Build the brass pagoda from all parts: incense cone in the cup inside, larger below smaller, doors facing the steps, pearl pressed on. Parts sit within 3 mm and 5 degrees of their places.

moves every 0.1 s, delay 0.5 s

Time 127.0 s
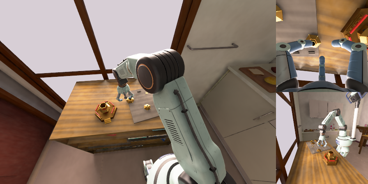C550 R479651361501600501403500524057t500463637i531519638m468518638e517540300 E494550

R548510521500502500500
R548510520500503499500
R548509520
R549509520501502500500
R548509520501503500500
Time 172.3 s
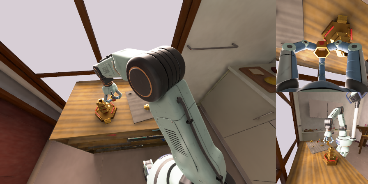C550 R450633344501600500400501507031t500475632i520512632m480511632e505535288 E494550

R496503499
R500502500
R501502501
hold
R500501500
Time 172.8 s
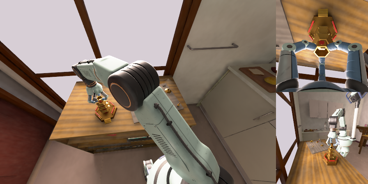C550 R432632341500600500402500518031t500475632i520512632m480511632e496543288 E494550

hold
hold
hold
R500500501
R499501502
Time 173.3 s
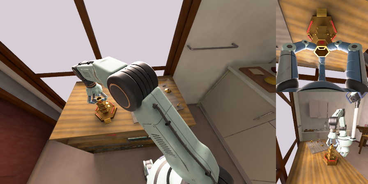C550 R432633341500600500402500518031t500475632i520512632m480511632e496543288 E494550

R499503503
R499505504500499499500
R500506503i492494496m508495495
R500506501
R500505500
R500505500
R500504500
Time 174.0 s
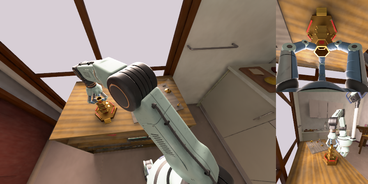C550 R432634342500600500402500517031t500475632i520512632m480511632e495545289 E494550

R500503500
hold
hold
R500501500t500504498i494496497m506496497
R500500500t500502499i498499499m502499499
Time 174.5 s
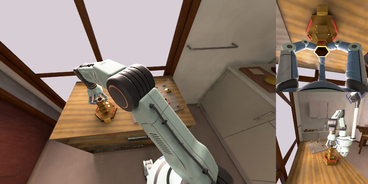C550 R432637342500600500401500517031t500475632i520511632m481511631e494546289 E494550

Rt500499500i501500500m499501500
R500499500t500497500i503502500m497502500
R500495500t500496500i503502500m497502500
R500491500
R503489501i502501500m497502500
R508488503500501500500i502501500
R519490508499502500500t500500501i502501501m498501501
R530493512499502500500t500500501
R539496516500503500500m499501501
R545499518500504500500
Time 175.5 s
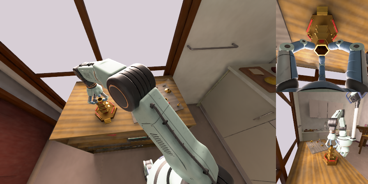C550 R432634342500600500401500517039t500471632i524514632m477513632e495545289 E494550

R547503519500504500500
R548505519500504500500
R547507519500503499500
R547509519500503499500
R548511519500504500500
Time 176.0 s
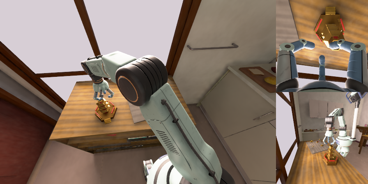C550 R446630348500600500402500521043t500470633i526515633m475515632e505538290 E494550

R548512519500504500500
R548513519501504499500
R547513519501504499500
R547514519500503500500
R547515519500503500500
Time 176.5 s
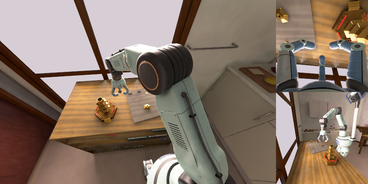C550 R473634358500600500404500528043t500470633i526515633m475515633e517533294 E494550

R548515519500504499500
R547515519500504499500
R547515519501504500500
R547516519501504500500
R548516519500504500500
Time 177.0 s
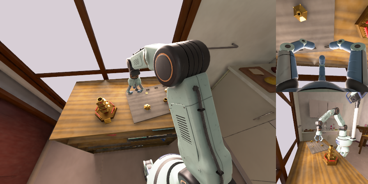C550 R499641369500600500406500534043t500470633i526515633m475515633e528535300 E494550

R548515519500504499500
R548515519501503499500
R547515519501503500500
R547514519500504500500
R547514519500504499500
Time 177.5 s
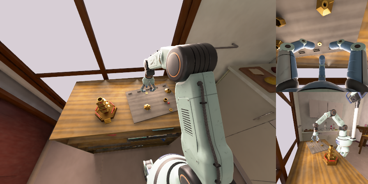C550 R522649378500600500409500540043t500470633i526515633m475515633e536539307 E494550

R547513519501504499500
R547513519501504500500
R542512517501503500500
R535510514500502500500
R523508509500502499500
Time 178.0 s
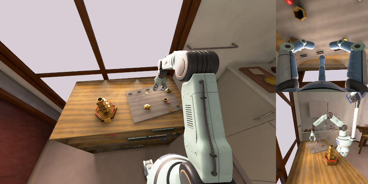C550 R551657389500600500412500547043t500470633i526515633m475515633e551550316 E494550

R512507504
R504505501
R501503501
R500502501
R499502500
